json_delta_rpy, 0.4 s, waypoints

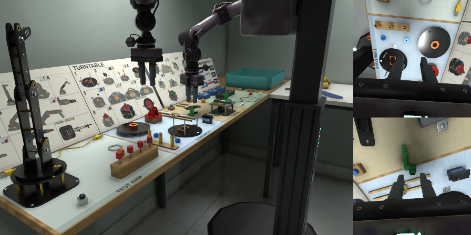R 379 19 81, 0 0 -100, -97 24 0, 32. L 382 332 215, -1 0 -100, 100 0 -1, 34. Base. Camera -246 1094 387, 53 -79 -30, -84 -55 -1

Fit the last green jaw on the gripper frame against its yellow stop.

{"right": {"position": {"x": -1.0, "y": 1.4, "z": -55.4}, "rotation": {"roll": 0.0, "pitch": -0.1, "yaw": 0.0}}, "left": {"position": {"x": 0.1, "y": 1.2, "z": -0.6}, "rotation": {"roll": 0.0, "pitch": 0.0, "yaw": 0.1}}, "base": {"forward": -0.1, "left": -0.1, "turn_left": 0.0}}
